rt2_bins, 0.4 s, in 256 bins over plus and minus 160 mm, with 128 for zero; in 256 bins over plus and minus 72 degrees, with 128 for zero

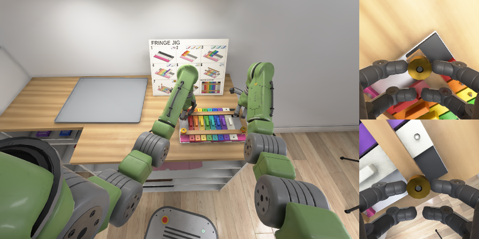R 664 -170 36, 0 0 -100, 96 -28 0, 26, tips 18 -22 131, 18 21 132, -18 11 128, -18 -11 128. L 587 105 36, 0 0 -100, 91 -41 0, 26, tips 19 21 131, 18 -21 131, -18 -10 126, -18 10 126. Base. Camera 106 17 661, 58 14 -81, 24 -97 0

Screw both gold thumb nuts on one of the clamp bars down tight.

0 140 131 127 128 128 214 196 129 127 127 128 129 127 128 134 129 128 122 129 140 128 128 128 128 212 196 128 129 128 128 128 128 128 121 130 128 135 130 128 128 128
